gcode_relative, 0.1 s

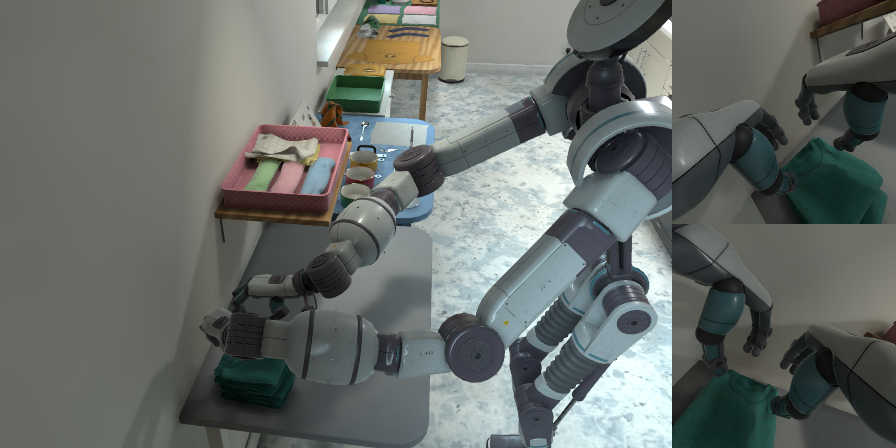R 829 277 906, 38 0 -92, 91 -17 38, 52, tips 21 22 153, 30 94 155, 6 94 154. L 858 366 900, 5 -30 -95, -85 49 -20, 52, tips 21 -22 153, 30 -94 155, 6 -94 154. Base. Camera 456 1285 1892, 13 -82 -56, -99 -15 -1

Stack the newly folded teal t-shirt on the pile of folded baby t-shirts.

T1 G91 G1 X-2.6 Y0.6 Z2.0 A0.0 B0.0 C0.0 S52.4
T2 G91 G1 X-2.8 Y0.0 Z2.1
